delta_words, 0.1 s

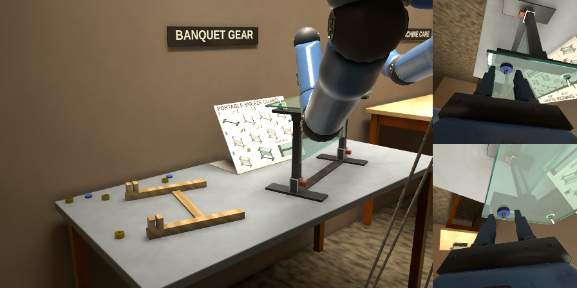R 613 192 1656, 6 86 50, -99 0 11, 40. L 332 193 1271, 30 87 40, -80 0 60, 40. Base. Camera 532, -1 25 97, 100 2 0

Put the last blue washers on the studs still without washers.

R left 10 up 19 near 6 tipaway 0 L left 9 up 17 near 4 tipaway 0 B500500500
